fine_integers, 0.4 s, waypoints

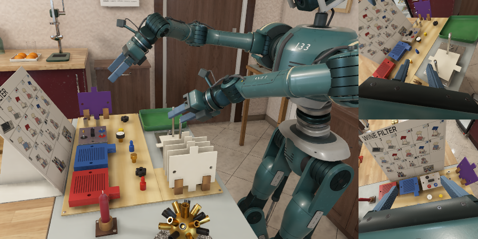R 690 -95 270, 71 0 -70, 0 -100 0, 110. L 505 54 164, 61 -54 -58, -79 -37 -49, 44. Base. Camera 697 840 522, -22 -88 -41, -97 23 2
68963,-9517,26971,28948,-60,12132,11000,50458,5357,16403,21365,-17436,14245,4373,0,0,0

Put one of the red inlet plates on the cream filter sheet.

68978,-9508,27016,28953,-57,12132,11000,60121,11782,15937,25520,-12354,10848,4373,3,-2,0
